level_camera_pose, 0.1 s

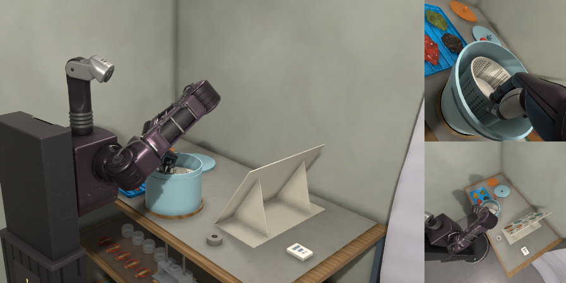R -154 668 1466, -4 100 -8, 52 9 85, 0, tips 13 34 104, 20 42 105, 5 44 105, -8 36 47, -18 35 43. Base. Camera 835, 1 34 94, 100 -4 0
R461667617496600492552509585000t500500500i500500500m500500500r500500500l500500500 B500500500

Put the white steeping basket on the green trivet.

R461670616490598485551518584000t508532482i493479488m498482487r500499500
